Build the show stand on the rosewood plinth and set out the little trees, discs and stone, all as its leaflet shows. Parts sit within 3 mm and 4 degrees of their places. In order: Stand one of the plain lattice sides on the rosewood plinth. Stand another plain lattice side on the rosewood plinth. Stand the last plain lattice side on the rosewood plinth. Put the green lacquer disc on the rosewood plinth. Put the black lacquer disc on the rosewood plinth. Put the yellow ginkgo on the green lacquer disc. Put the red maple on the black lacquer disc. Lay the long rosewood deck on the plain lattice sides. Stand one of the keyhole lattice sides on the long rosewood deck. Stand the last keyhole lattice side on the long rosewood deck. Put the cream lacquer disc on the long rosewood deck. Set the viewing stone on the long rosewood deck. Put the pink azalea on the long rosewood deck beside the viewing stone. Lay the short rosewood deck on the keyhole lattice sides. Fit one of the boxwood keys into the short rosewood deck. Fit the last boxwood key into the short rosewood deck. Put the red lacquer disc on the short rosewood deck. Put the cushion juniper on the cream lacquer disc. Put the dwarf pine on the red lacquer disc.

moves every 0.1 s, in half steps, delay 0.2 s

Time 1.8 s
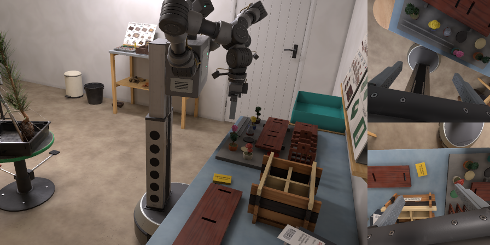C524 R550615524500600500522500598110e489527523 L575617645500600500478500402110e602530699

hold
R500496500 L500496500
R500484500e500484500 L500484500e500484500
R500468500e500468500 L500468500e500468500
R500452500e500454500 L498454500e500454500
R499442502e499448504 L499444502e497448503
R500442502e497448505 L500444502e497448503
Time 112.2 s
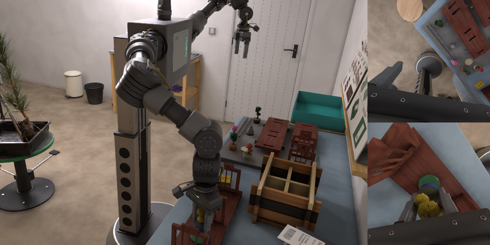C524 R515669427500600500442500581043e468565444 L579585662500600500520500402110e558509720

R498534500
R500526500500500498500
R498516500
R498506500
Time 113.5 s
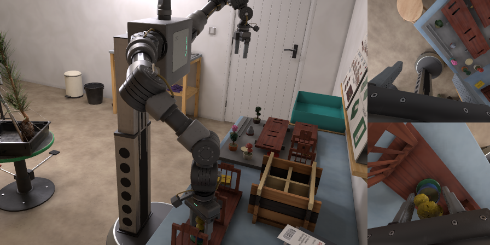C524 R515677427501600500442500581058e470568444 L579585662500600500520500402110e558509720

R500486500
R500472500
R500450500
R499436502
R500426500
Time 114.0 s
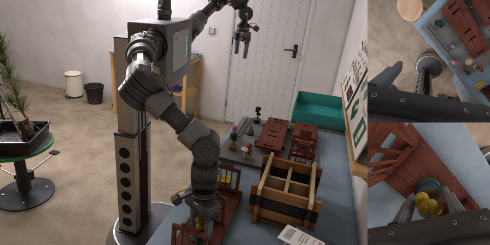C524 R515674427501600500442500581058e468565444 L579585662500600500520500402110e558509720

R501424504500500502506
R508420516500498502500
R519422534500492502500
R532432560500486500500e504472501 Le500500500
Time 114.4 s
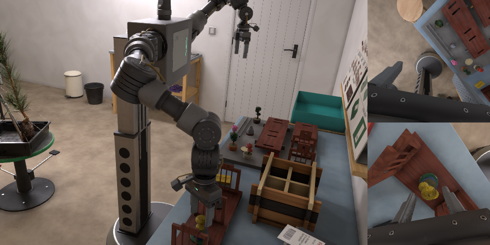C524 R515659428501600500442500581063e463560444 L579585662500600500520500402110e558509720

R542446582500482500500e518474499
R550462597500480500500e538478503
R553478602500478502500
R553490604500476502500
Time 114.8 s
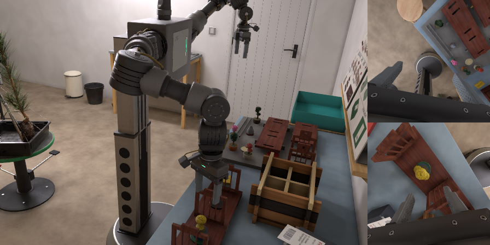C524 R523646442501600499433501574064e466555444 L579585662500600500520500402110e558508720

R554492606502476500500
R553490604502476500500
R552490604502476500500
R551490603500476500500e589484525
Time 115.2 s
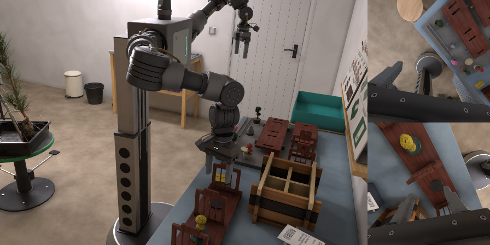C524 R533644463501600500422501562064e479554445 L579585662500600500520500402110e558508720

R554490606500476500500e600468534
R555488603500478502500e604466542
R553490604502478501500e596478544
R553494604502476500500e593490548
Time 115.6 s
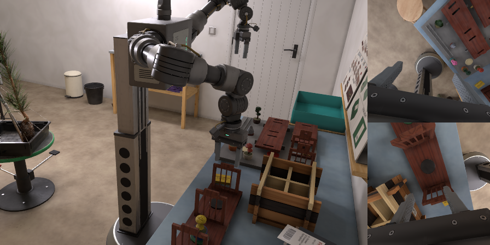C524 R542642481501600499414501551064e498549452 L579585662500600500520500402110e558508720

R552496604500476500500e595494556
R551498603500476500500e592496561
R553502604500478500500e589498566
R553504604500478500500
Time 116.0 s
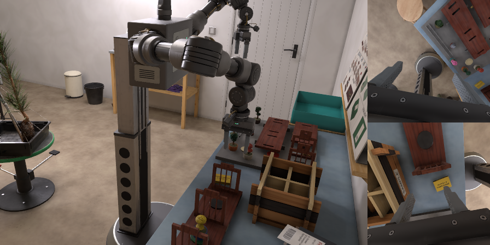C524 R553641501500600499407500537064e517547463 L579585662500600500520500402110e558508720

R553504604500478500500
R553506602502476500500
R553508602502476500500
R551518601500476500500e567510590
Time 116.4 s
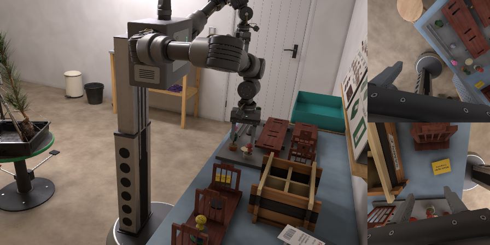C524 R564642524500600500402500520064e533548478 L579585662500600500520500402110e558509720

R548532599500478498500e561518594
R546548591500480498500
R544556584500482498500
R536554567500484500500
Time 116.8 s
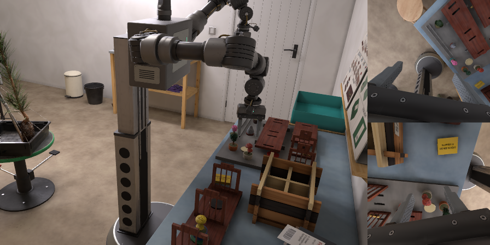C524 R573646541500600500400500506064e545552496 L579585662500600500520500402110e558509720

R526548551502488500500
R517534533502492500500
R509522518
R506508509500498498500
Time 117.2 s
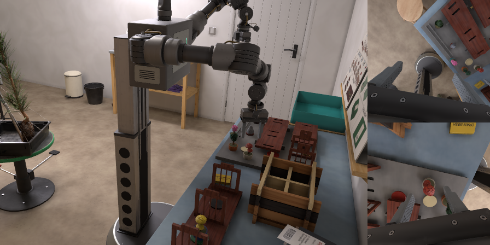C524 R579656553500600500400500496064e551560508 L579585662500600500520500402110e558509720

R501504504
R500500500
hold
hold
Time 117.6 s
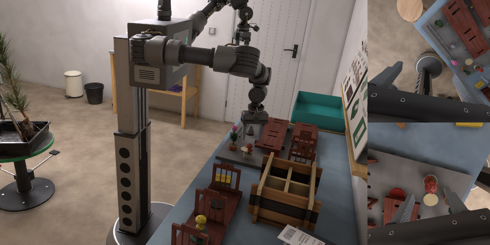C524 R580658555500600500400500495064e551561510 L579585662500600500520500402110e558509720

hold
hold
R500500498
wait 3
R496506501500496500500
R494516501500490500500
R494528501500486500500
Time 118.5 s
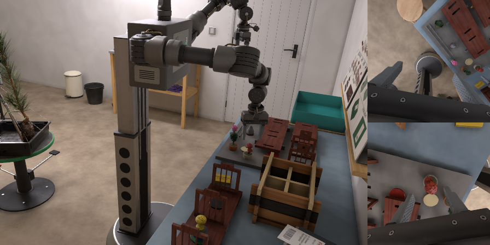C524 R580658555500600500400500495064e551561510 L579585662500600500520500402110e558509720

R494538501500486500500
R496542501500490500500
R498544500
R500544500
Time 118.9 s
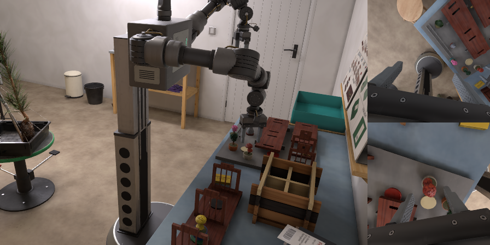C524 R579664555500600500401500486064e551565511 L579585662500600500520500402110e558509720

R500544500e498526509
R500544500e499526511
R500542500e499526511
R498538500
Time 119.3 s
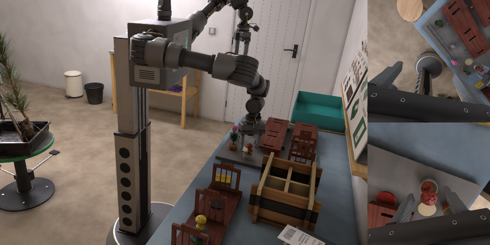C524 R579673555500600500401500485064e551571513 L579585662500600500520500402110e558508720

R500526498
R500514498
R500504500
hold
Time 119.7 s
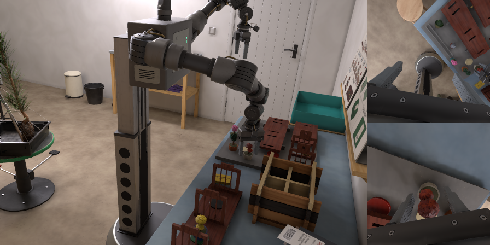C524 R579680555500600500401500485064e551575514 L579585662500600500520500402110e558509720

R500500500500500500460
R500500500500500500460
R500500500500500500460
R500500500500500500460
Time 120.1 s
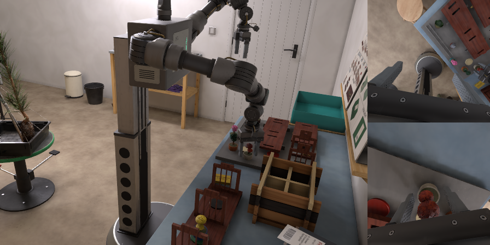C524 R579680555500600500401500485053e551575514 L579585662500600500520500402110e558509720

R500500500500500500460
R500500500500500500490
R500500500500500500490
R500500500500500500490
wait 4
R500486500
R498470499
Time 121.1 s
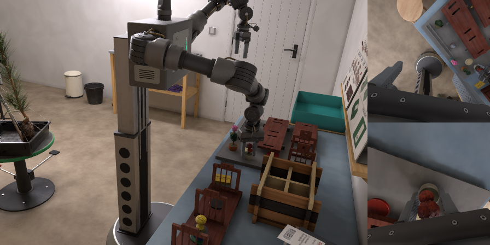C524 R579680555500600500401500485043e551575514 L579585662500600500520500402110e558509720

R493442487
R485420475500502500500
R482400461500504500500
R476394455500506502500e480416439
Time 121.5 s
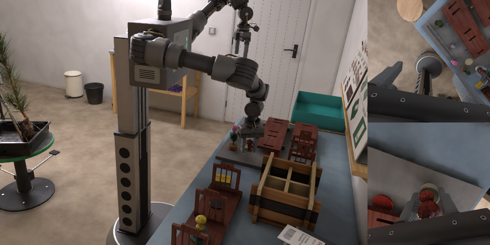C524 R578668552501600500401501486043e550569509 L579585662500600500520500402110e558509720

R473392451500508502500
R470396448500508502500
R465408437500508502500
R460424424500510502500
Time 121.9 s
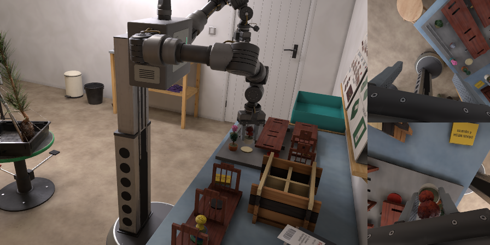C524 R573650544501600500400501490043e546553497 L579585662500600500520500402110e558509720

R451446407500512502500
R447468398500514502500e433470414
R444484393500514502500
R444492395500514500500
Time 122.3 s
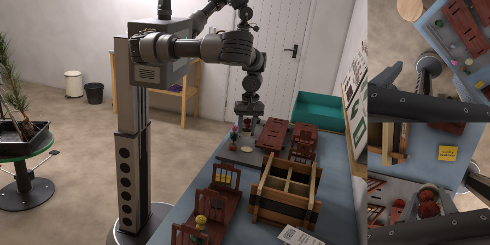C524 R565638527500600500400500498043e534545480 L579585662500600500520500402110e558509720

R442498393498514500500
R442500395498514500500
R442508395500514500500
R444514395500514500500e406510438
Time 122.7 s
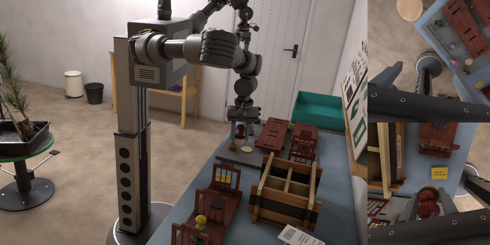C524 R554637507500600500400500507043e518544464 L579585662500600500520500402110e558509720

R444526395500514500500e405514444
R447534400498514500500
R452552409500514500500
R457570420500512500500
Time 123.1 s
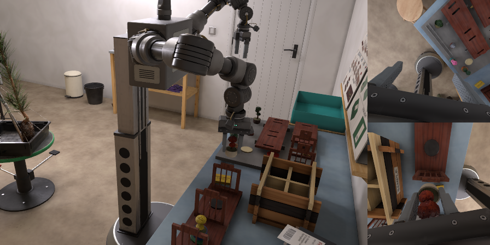C524 R543642486500600500401500517043e499547452 L579585662500600500520500402110e558509720

R465586437500508500500
R472594447498506500500
R480588462498506500500
R485572473e496534499
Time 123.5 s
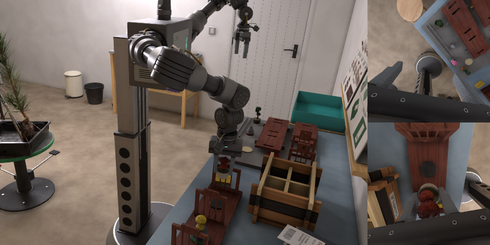C524 R535658473500600501403500523043e490557448 L579585662500600500520500402110e558509720

R491548482e496520499
R495528489500502498500e496512499
R497512495e496506499
R498504499
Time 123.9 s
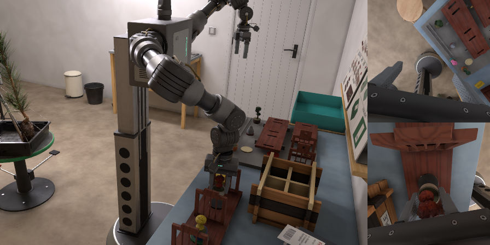C524 R533669468500600500403500525043e489562448 L579585662500600500520500402110e558509720

hold
hold
hold
hold
hold
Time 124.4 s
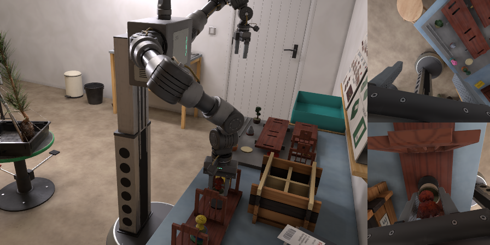C524 R533669468500600500403500526043e489563448 L579585662500600500520500402110e558508720

R500498502
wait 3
R500512500
R500524500
R500534500
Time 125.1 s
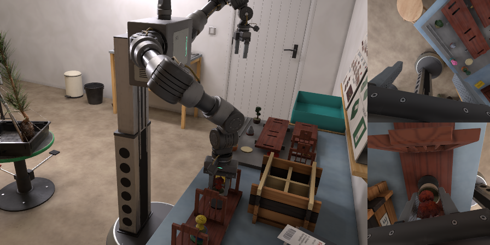C524 R533670468500600500403500526043e489563448 L579585662500600500520500402110e558508720

R502534500
R502526500
R500516500
hold
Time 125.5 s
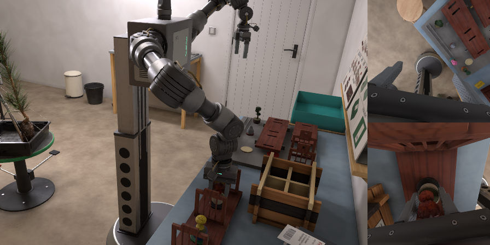C524 R534677468500600500403500526043e491567449 L579585662500600500520500402110e558508720

hold
hold
hold
R500502500500500502515
hold
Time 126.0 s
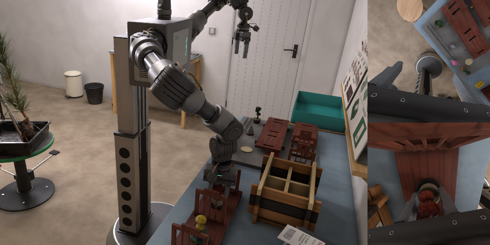C524 R534677468500600500403500526043e491567449 L579585662500600500520500402110e558508720

hold
hold
hold
hold
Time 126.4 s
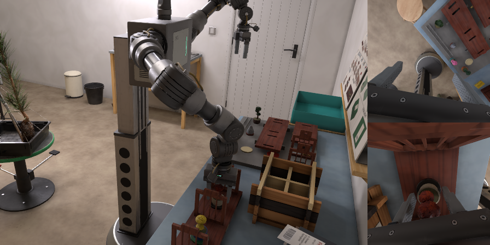C524 R534677468500600500403500526058e491567449 L579585662500600500520500402110e558508720

R498486500
R498470500
R500448500
R500432500
R500422500500500502500e488454493
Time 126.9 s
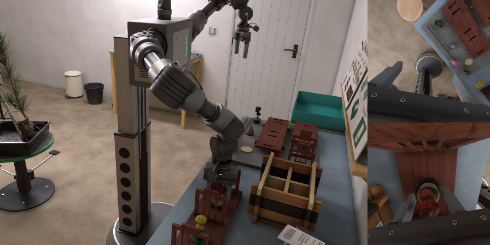C524 R533672468500600500403500526058e490565448 L579585662500600500520500402110e558508720

R501422504501498506487e498452500
R509426512500488508500
R521434526496478509500
R532446535494468508500
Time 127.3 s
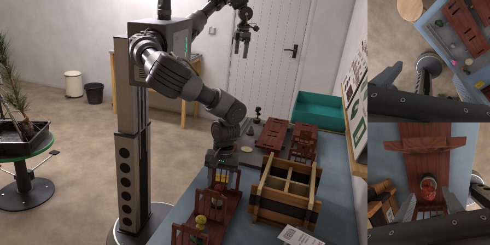C524 R533659469498600500403498525058e488556448 L579585662500600500520500402110e558509720

R538458542492462508500
R539468546490458509500
R539472546489458507500
R540476543489458507500
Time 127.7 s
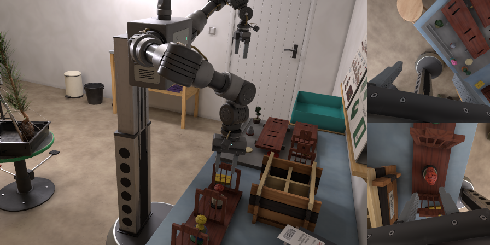C524 R540648477493600494400493499045e501550453 L579585662500600500520500402110e558509720

R540480543489458505500e574478547
R540482543489460505500e573478551
R541484545488460503500e570468556
R542484545490458501500e562462556
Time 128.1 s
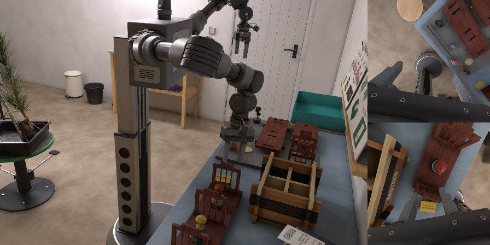C524 R548644485492598484405488472045e515546461 L579585662500600500520500402110e558508720

R542486545491458498500e553468553
R544488544493458496500e545480548
R545494546492458494500
R545496546492458492500
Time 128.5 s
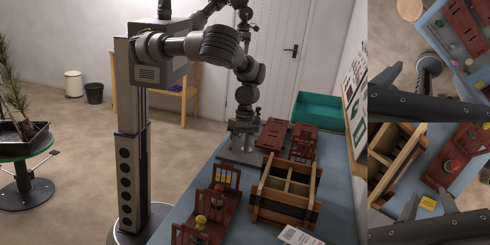C524 R557641494498597476416486448045e526540472 L579585662500600500520500402110e558509720

R545498546492458492500
R545498546494458493500
R545498546494458493500
R545498546494458491500
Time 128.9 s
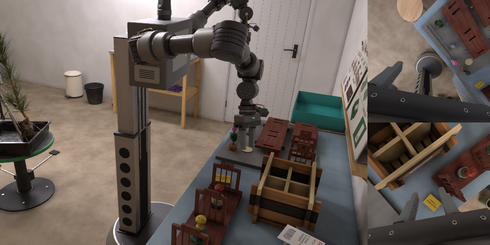C524 R564640502509596472431486429045e533539480 L579585662500600500520500402110e558509720

R543500547494458491500
R543500549496458491500
R546500550498458490500
R546500550498458490500
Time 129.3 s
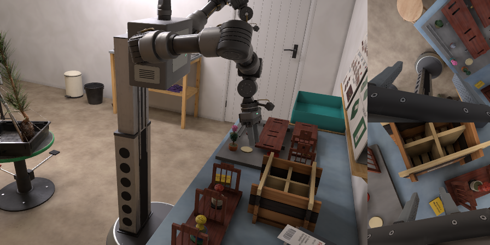C524 R573640511522594473453486413045e538540486 L579585662500600500520500402110e558509720

R546500550498458490500
R544498551498458490500
R544498551499460488500
R544500553501458487500
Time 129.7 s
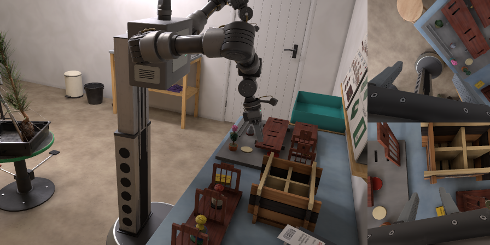C524 R582640521534592479479486403045e541541490 L579585662500600500520500402110e558509720

R542504551501458489500
R542516551501458489500
R542530551501458489500
R543546553501458489500
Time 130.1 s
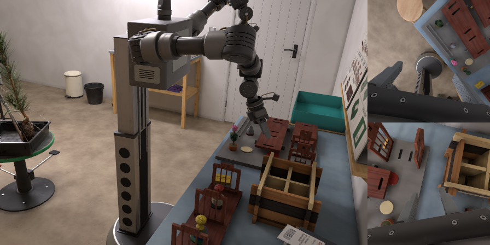C524 R592641532546588492509486401045e542545490 L579585662500600500520500402110e558509720

R543556553504458491500
R541564554506458490500
R541564554506458490500e505560505
R540562552506458490500
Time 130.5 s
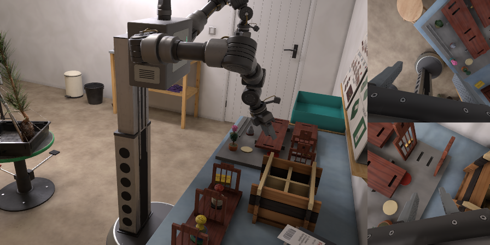C524 R600651543552585507536486408045e543556491 L579585662500600500520500402110e558509720

R538562552506460490500
R530556546506466492500
R524546537504470493500e502552514
R517530525503480495500e501540510
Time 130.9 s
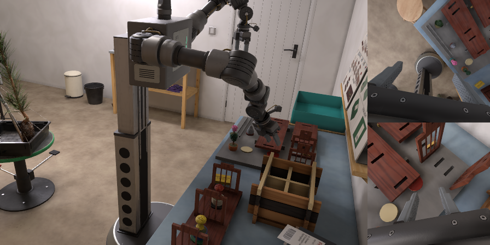C524 R608663553552582523558486419045e544567494 L579585662500600500520500402110e559508720

R510520516503488497500
hold
hold
hold
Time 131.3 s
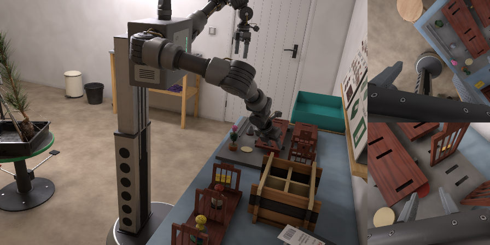C524 R610668557552580530565486425045e544573496 L579585662500600500520500402110e558509720

hold
R500500500
hold
R500502500
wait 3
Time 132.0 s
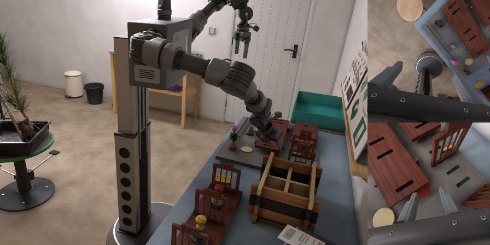C524 R610668557552580530565486425045e544573496 L579585662500600500520500402110e558509720

hold
B500500508
B500500523
R500498502500498500500 L499500502 B500500541
B500500555
